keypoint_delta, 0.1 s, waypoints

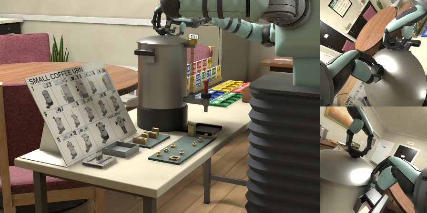R 38 209 1995, -45 79 -41, -87 -49 3, 0, tips 14 34 89, 16 42 91, 6 38 53. L 9 170 1914, 0 100 -1, 69 -1 -73, 29, tips 13 -20 105, 20 -61 105, 5 -61 105. Base. Camera 548, 0 24 97, 100 0 0

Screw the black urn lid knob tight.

R498503498500500501500500501t502510495i502490493m500500500 L499501500469500503531499499t501484496i499509498m500507498 B500500500
